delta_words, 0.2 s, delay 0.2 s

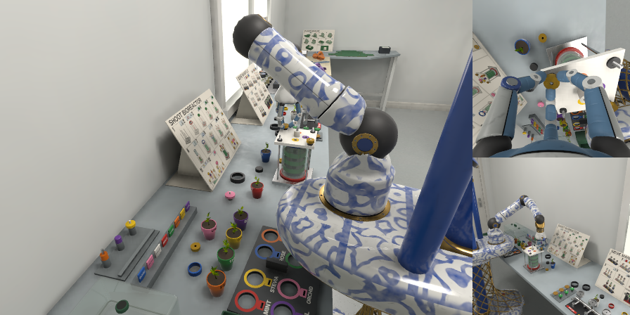R 176 403 989, -1 100 1, 42 1 -91, 21, tips 0 -18 147, 17 9 145, -17 9 145. Base. Camera 602, -1 48 88, 100 2 0

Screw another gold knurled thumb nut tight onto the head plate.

R right 0 cw 6 close 15t500511495i489496495m510494495 B500500500
